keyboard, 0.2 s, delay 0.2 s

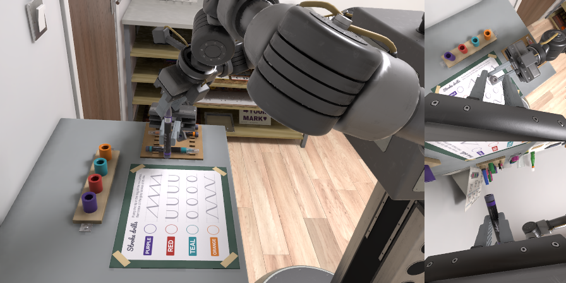R -58 457 659, -3 0 -100, 100 0 -3, 14. L -57 373 654, -37 87 34, 67 0 74, 30. Base. Camera 1481, 5 57 82, 100 -9 0

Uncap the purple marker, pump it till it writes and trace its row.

R> x13 L> x30
